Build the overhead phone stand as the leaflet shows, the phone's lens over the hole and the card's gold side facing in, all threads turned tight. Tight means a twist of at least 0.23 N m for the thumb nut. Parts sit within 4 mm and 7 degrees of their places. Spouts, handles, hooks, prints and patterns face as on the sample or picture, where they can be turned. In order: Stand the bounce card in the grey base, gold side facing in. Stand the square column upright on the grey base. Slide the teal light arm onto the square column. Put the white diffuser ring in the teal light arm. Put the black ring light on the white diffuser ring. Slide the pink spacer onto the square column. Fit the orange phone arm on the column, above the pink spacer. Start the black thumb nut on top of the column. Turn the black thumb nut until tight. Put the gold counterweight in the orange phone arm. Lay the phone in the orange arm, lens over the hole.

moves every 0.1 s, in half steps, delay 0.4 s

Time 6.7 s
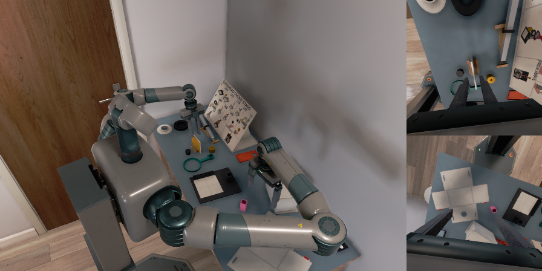C541 R554763456500600500444500583128e582705376 L483801594510598482588500548032e393734588

hold
L500500497500500500468
hold
hold
hold
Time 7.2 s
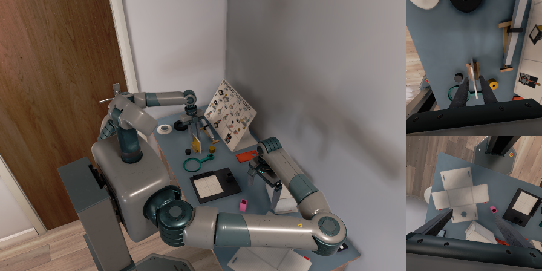C541 R554763456500600500445500583128e582705376 L483811595510598481588500548032e393737587

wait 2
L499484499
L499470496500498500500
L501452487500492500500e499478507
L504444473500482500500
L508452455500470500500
